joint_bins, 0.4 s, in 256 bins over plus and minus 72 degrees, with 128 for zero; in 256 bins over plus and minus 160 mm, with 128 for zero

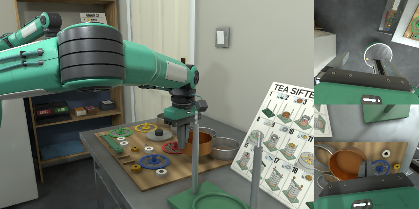R joints 111 57 -121 94 -80 76 116, 609 -395 88, 1 0 -100, -99 -13 -1, 3. L joints 112 69 -81 129 115 -107 64, 390 308 275, 0 0 -100, 0 -100 0, 110. Torso joints 548. Base. Camera 164 -1005 419, 49 83 -26, 86 -51 -2

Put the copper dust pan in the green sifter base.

140 128 131 116 136 144 116 0 128 128 128 128 128 128 128 255 128 128 128 128
